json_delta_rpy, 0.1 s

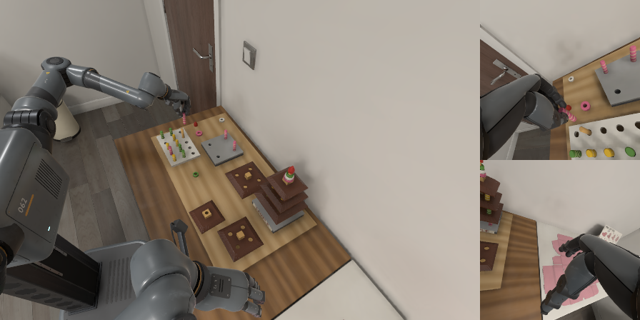R 561 -341 1095, 0 -1 -100, 96 -30 1, 96, tips 17 -13 122, 29 106 123, 6 107 125, -18 107 121. L 517 434 961, 1 2 -100, -81 -58 -2, 5, tips 17 -35 124, 25 -59 125, 6 -54 124, -13 -41 62. Base. Camera 530 -440 1664, 19 61 -77, 97 -24 5

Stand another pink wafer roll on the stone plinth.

{"left": {"position": {"x": 13.3, "y": -11.2, "z": -4.5}, "rotation": {"roll": -0.4, "pitch": 0.1, "yaw": -0.5}, "grip": 0.00}}
